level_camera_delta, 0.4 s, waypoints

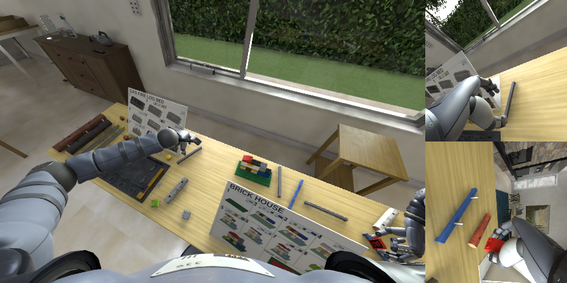R 604 657 45, -64 77 -2, 3 0 -100, 26, tips 15 25 124, 24 66 125, 6 67 125, -10 42 56, -22 41 51. L -131 600 438, 0 100 0, -11 0 -99, 54, tips 15 -12 124, 24 -81 126, 6 -81 125, -10 -40 66, -21 -39 60. Base. Head 0 52. Camera 767, 0 78 62, 100 0 0

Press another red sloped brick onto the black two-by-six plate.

R500499501500498499485t503523493i498487496m500489496r500500500l501499500 L500499500500500500501t500500500i500499500m500500500r500500499l501499500 B500500500
